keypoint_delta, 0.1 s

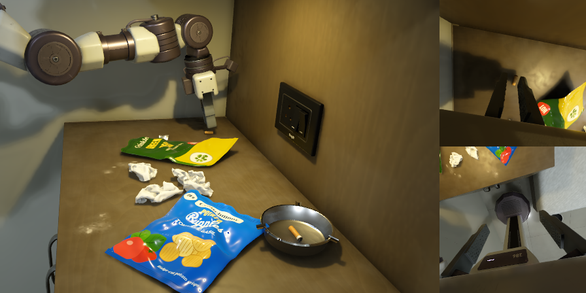R -273 31 414, 0 100 0, 31 0 -95, 104. L 2 334 937, 24 97 5, 22 0 -97, 22. Camera 353, 3 38 92, 100 -7 0

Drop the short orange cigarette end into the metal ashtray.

R500500500500500500500500500 L504510495
